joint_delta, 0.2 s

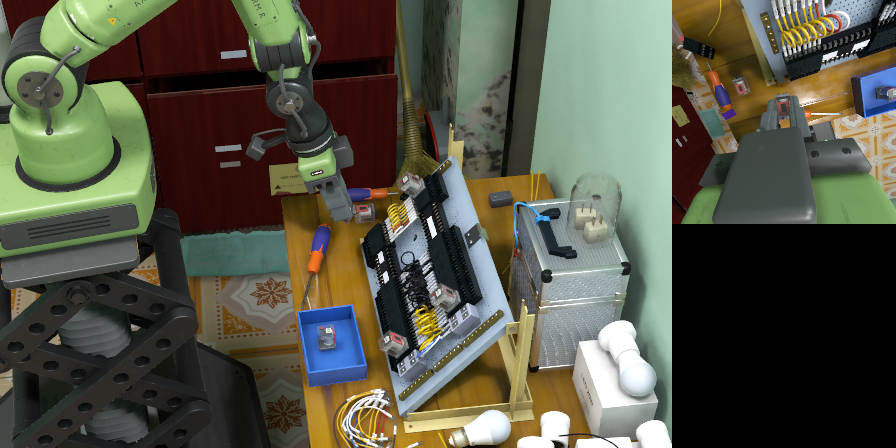R joints 12 46 2 126 4 -10 2, 402 -83 99, 28 -10 -95, -22 -97 3, 18. Torso joints 177. Camera 130 -1315 1212, 15 72 -67, 97 -23 -2

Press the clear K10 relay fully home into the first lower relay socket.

R545495490418463660404482
